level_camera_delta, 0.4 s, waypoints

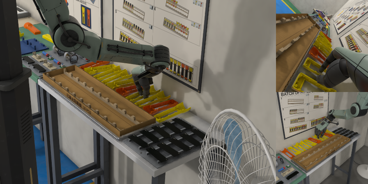R 43 848 1623, 12 98 18, -48 -10 87, 3, tips 20 40 149, 21 72 150, 8 53 89, -13 48 80. Base. Camera 870, 1 46 89, 100 -2 0

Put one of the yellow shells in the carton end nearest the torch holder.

R500503500500500500499t500500500i500500500m500499500r500500500 B500500500
